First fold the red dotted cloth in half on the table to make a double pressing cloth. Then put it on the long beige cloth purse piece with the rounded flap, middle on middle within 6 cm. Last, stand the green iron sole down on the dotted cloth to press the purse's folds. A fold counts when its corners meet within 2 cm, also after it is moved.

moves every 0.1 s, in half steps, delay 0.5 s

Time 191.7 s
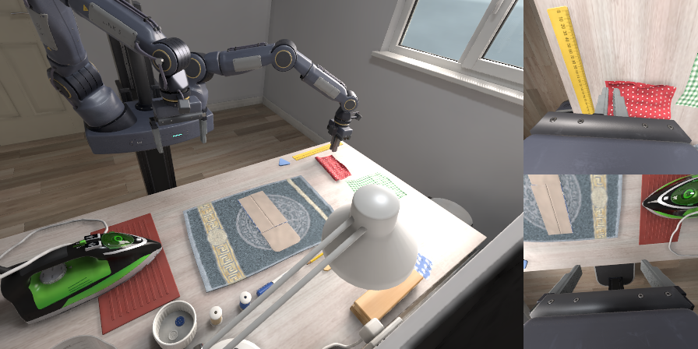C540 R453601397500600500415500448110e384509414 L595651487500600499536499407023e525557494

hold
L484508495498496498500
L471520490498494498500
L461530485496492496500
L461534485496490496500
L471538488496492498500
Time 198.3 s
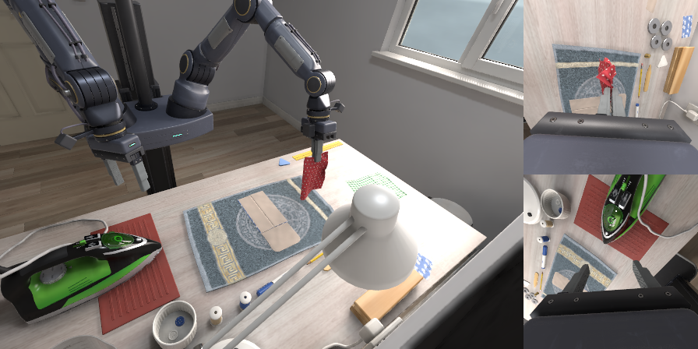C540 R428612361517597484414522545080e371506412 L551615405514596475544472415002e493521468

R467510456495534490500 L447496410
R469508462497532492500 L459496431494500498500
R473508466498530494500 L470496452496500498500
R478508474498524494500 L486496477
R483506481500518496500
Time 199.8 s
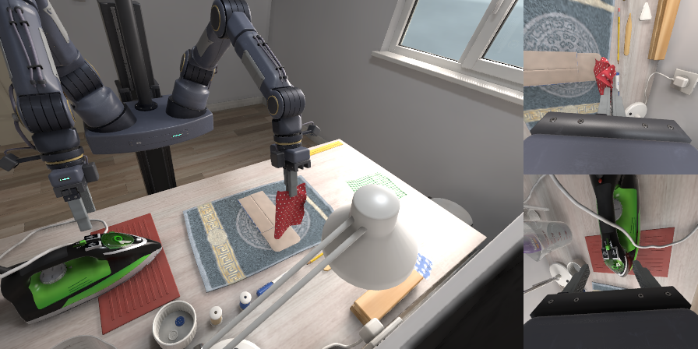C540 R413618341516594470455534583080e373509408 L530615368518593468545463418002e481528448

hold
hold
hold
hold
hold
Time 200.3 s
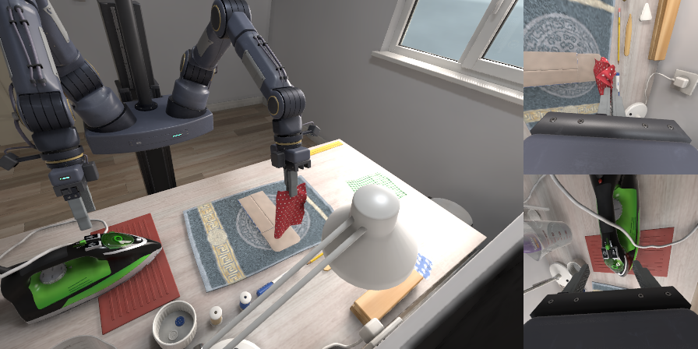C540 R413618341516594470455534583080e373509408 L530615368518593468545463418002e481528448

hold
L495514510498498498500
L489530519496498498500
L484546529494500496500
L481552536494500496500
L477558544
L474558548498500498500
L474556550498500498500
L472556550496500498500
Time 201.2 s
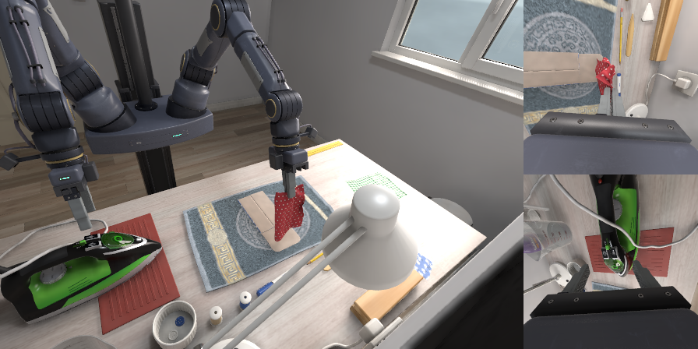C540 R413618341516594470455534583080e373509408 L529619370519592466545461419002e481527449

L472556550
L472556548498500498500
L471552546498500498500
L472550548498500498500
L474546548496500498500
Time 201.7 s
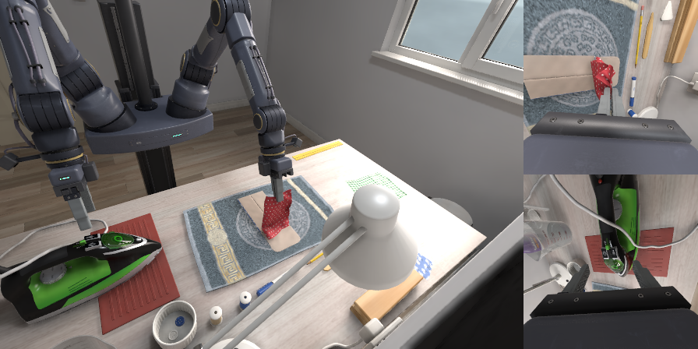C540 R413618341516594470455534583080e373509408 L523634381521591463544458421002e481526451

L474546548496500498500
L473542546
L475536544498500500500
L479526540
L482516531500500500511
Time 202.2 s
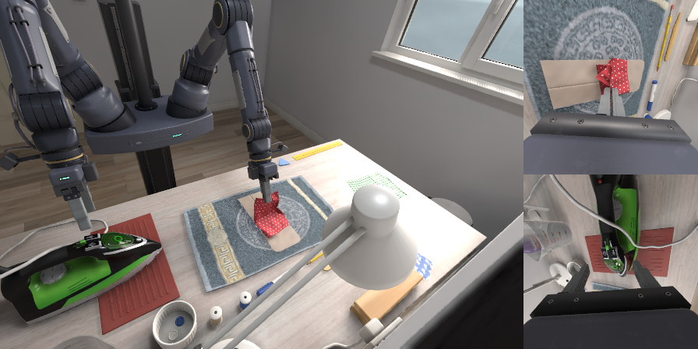C540 R413618341516594470455534583080e373509408 L516648393522589461543455422002e483528450

L491504515
L500496500500500500524
L505492490
L507492489
L504494494
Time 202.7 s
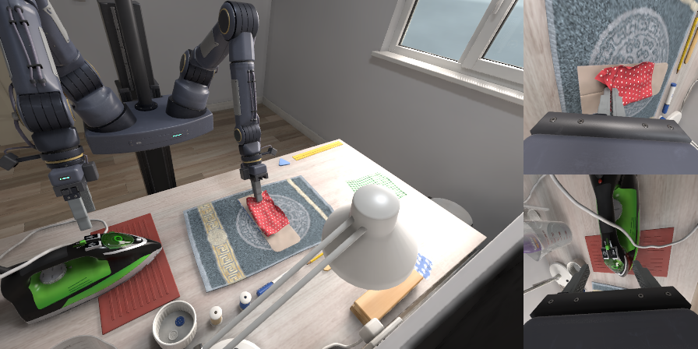C540 R413618341516594470455534583080e373509408 L509658405523588459543453423002e487531450

L500494502
L491490517
L487482533
L499468544508500503500
L524458548519500511500
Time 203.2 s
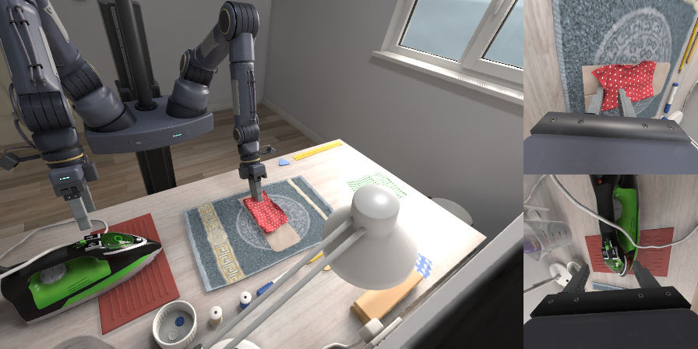C540 R413618341516594470455534583080e373509408 L510657404523588459543453423026e486530450

L549450542525500514500
L563448537529500516500e518476551
L556456526525500514500
L540468519519500509500
R500498500 L517484511508500505500
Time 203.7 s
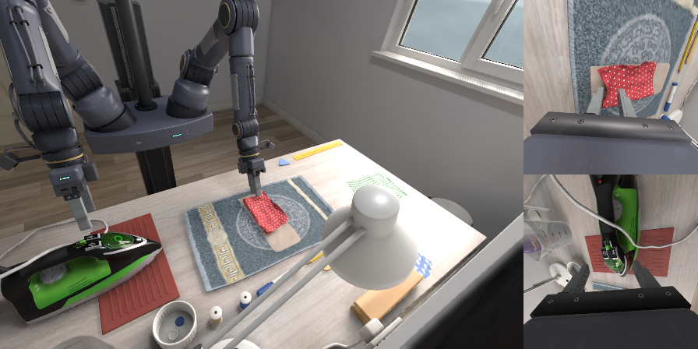C540 R413618341516594470455534583080e373509408 L511651411520591464544459420026e486524457

hold
hold
hold
hold
hold
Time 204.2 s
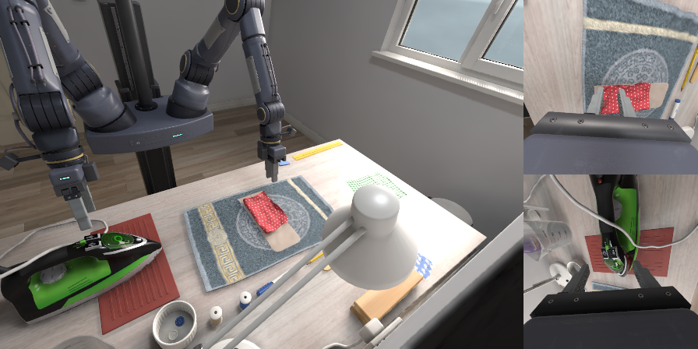C540 R413618341516594470455534583080e373509408 L522642417511598481547478414026e490520465

L498500500
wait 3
R496514496 L515494511
R495532488500498500500 L532490524
R497548482500496500500 L555484540
R498556478500496498490 L568478551
R496558480 L579474560
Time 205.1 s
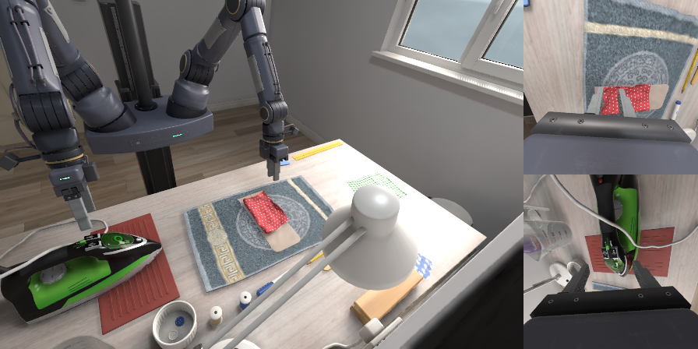C540 R413618341516594470455534583080e373509408 L522642417510598482548479415026e490520465

R494554478 L583472564
R486538477498498500500 L585474564
R474524476 L585474562
R472516476 L581474560
R477514482500500500460 L574476554
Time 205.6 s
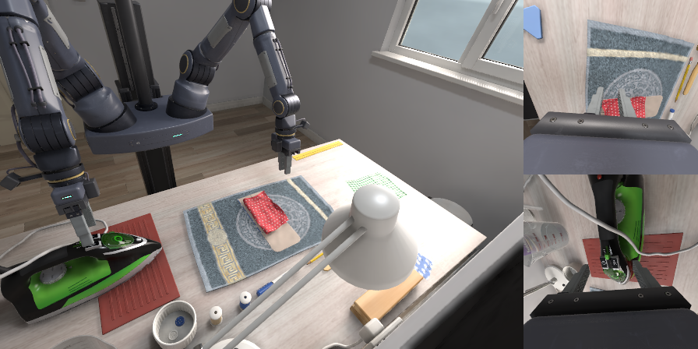C540 R412630337517594471453534582080e375516399 L537638427510598482548479415026e496520475

R487510491500500500460 L555482542
R496506496500500500460 L539488531
R500500498500500498460 L519492517
R500500498500500498490
R500500498500500500490
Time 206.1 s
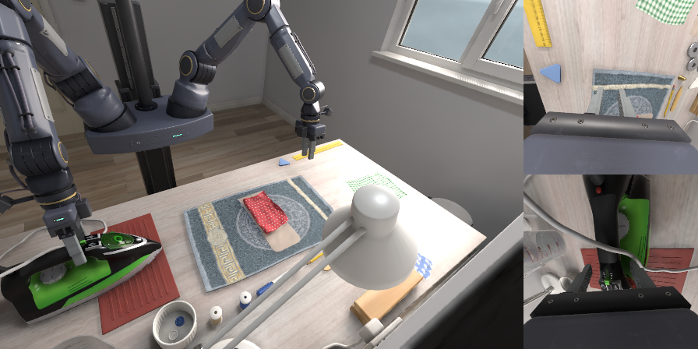C540 R407637331517594470452534581057e374521392 L558631442510598481548479415026e503522486

R500500498498500500490
hold
hold
hold
R500498500
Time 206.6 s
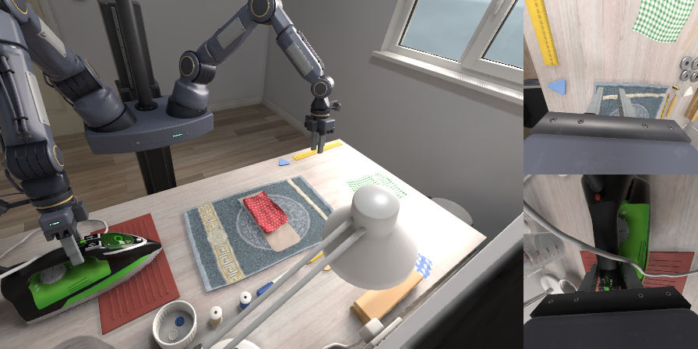C540 R407638330517594471452534581044e373522392 L564630446510598481548479415026e505523488

R500486500
R502470500 L498498502
R506448504
R513434509
R513436513e490474523
R513452511e491484515
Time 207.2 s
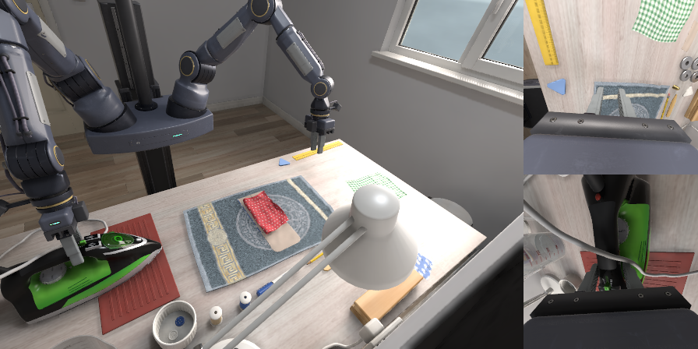C540 R407638330517594470452534581044e373522392 L564630446510598482548479415026e505523488

R508470505500500498500
hold
R498490502
hold
hold
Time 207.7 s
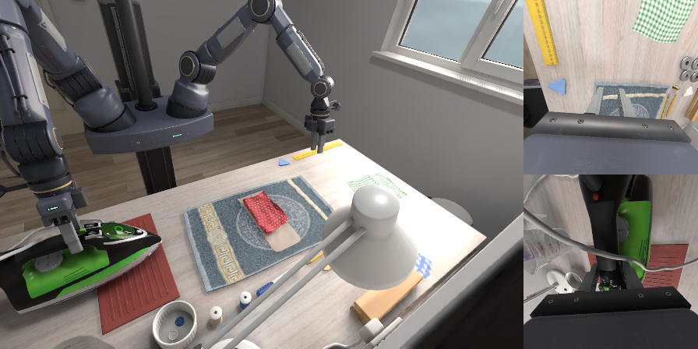C540 R410626332517594470452534581044e372516398 L564630446510598482548479415026e505523488

hold
R517492513
R540492525
R567490541
R586490552
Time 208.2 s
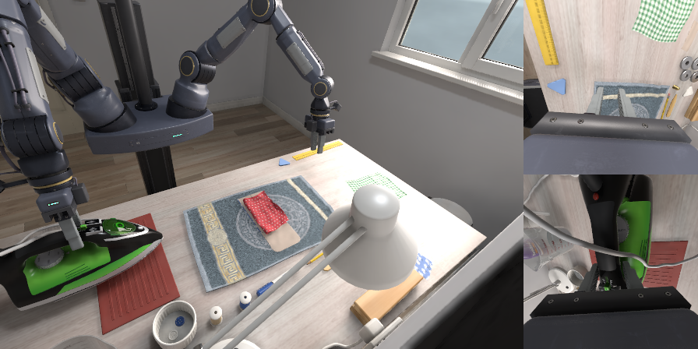C540 R410626332517594470453534581044e372515398 L564630446510598482548479415026e505523488

R597490559
R599492559
R601490558500498498500
R601492556
R599490557
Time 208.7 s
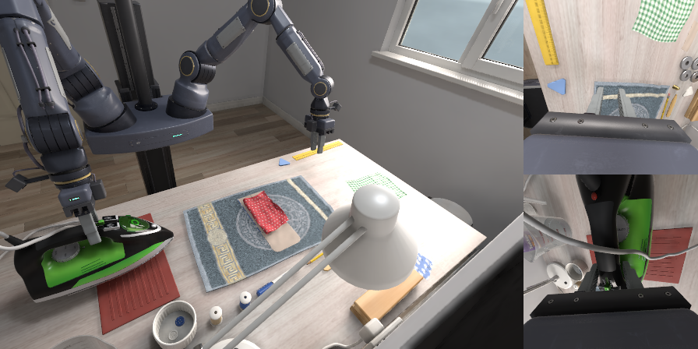C540 R422626339517594470453534581044e381515402 L564630446510598482548479415026e505523488

R599490559
R597490557500498498500
R599492557
R601492556e556532530
R599490557e552534528
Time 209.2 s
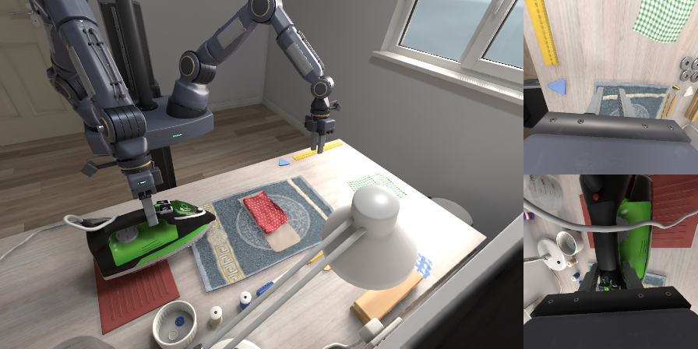C540 R451626354517594470452534581044e399517413 L564630446510598482548479415026e505523488

R599490557
R599488557
R599488557500498498500
R601488558
R599490557500498496500
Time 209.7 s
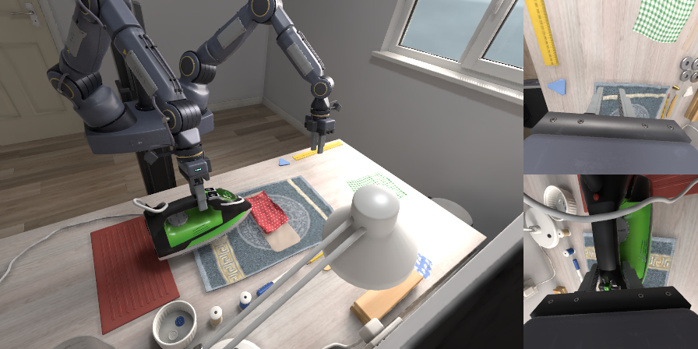C540 R478626368517594471452534581044e414524422 L564630446510598481548479415026e505523488

R594492553
R580504544
R559520534
R532534520
R510536505
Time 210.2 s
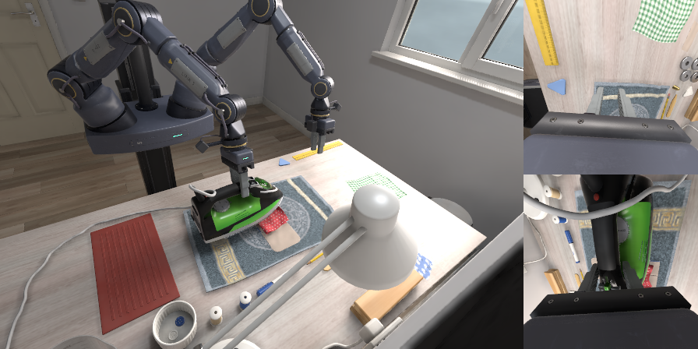C540 R501626381517594471451534581044e427536431 L564630446510598481548479415026e504523488

R500528500
R496518500
R494506502
R494510502502500504527
hold
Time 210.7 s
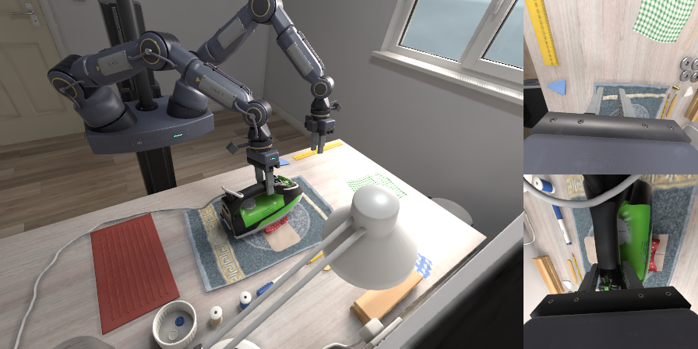C540 R515634389518594471451534580043e435551433 L564630446510598481548479415026e504523488

R494510500
hold
hold
hold
hold
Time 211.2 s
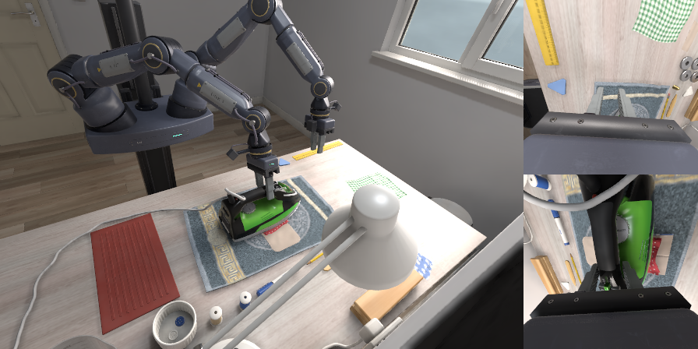C540 R515637388519593469451536580043e436553434 L564630447510598481548479415026e505523488

hold
hold
hold
hold
hold
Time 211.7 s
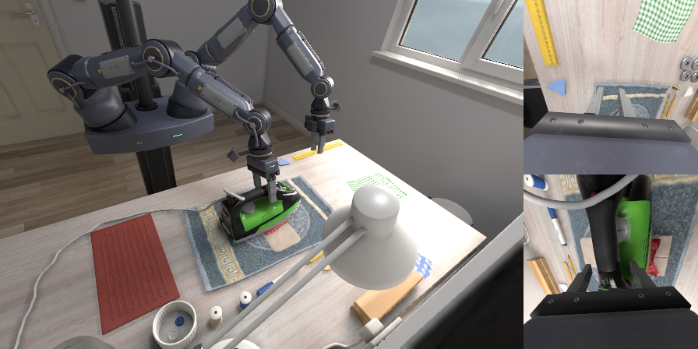C540 R515638388518594471451534580070e436554433 L564630447510598481548479415026e505523488

hold
R494498500
hold
hold
hold
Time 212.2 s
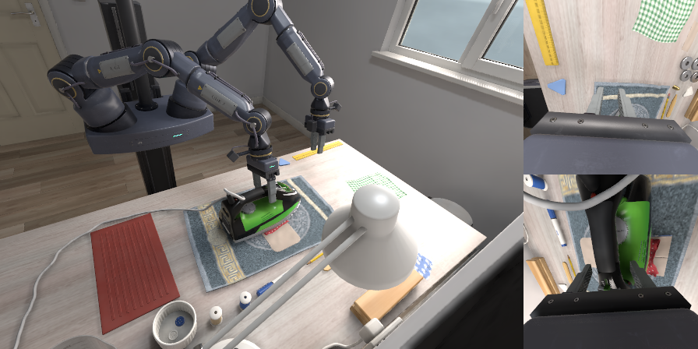C540 R515638388518594471451534580070e436554433 L564630447510598481548479415026e505523488

R496480506500500498500
R493460515
R492440525
R488430531
R477424540
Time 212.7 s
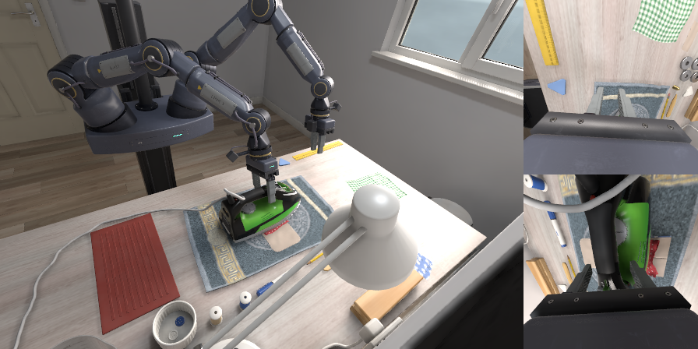C540 R514638388518594471451534580070e436554433 L564630446510598481548479415026e505523488

R466426549
R456432558
R454440558
R460452547
R470468532
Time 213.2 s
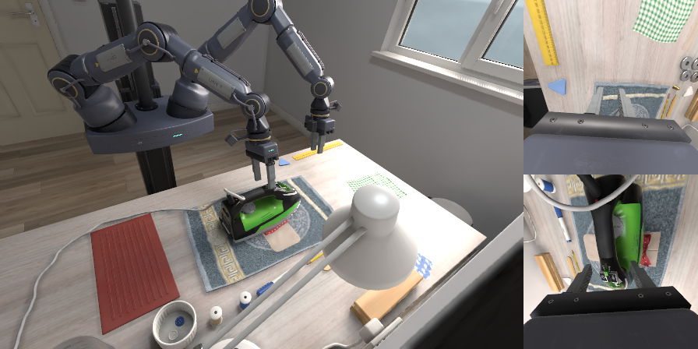C540 R512624394518594471451535580070e432542438 L564630447510598481548479415026e505523488

R483484515
R494494506
hold
hold
R505508490
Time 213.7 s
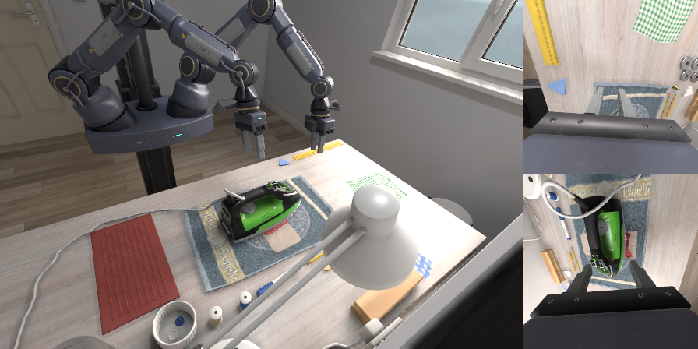C540 R503610407519594471451535580070e423526448 L564630447510598481548479415026e505523488

R514520477
R523534460
R531540454
R532546449
R531548454500500500500
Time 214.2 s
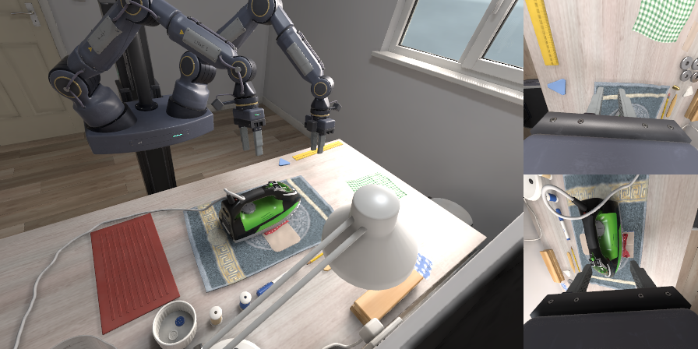C540 R503610407518594471451535580070e423526448 L564630447510598481548479415026e505523488

R523550460
R514552469
R508554475
R505552482
R503542488
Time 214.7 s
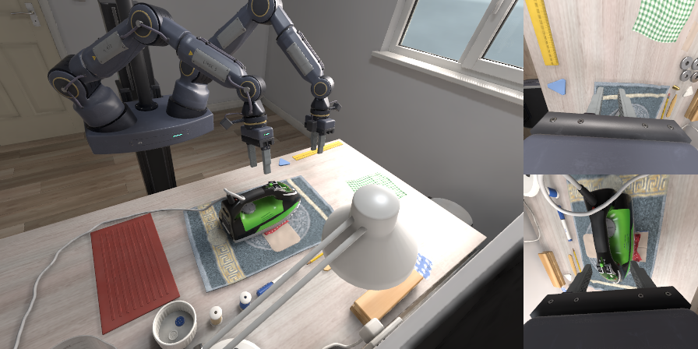C540 R511621395518594471451534580070e431540439 L564630446510598481548479415026e505523488

R501530490500500500460
R502514494500500500460
R500506498500500500460
hold
R496498500500500498460
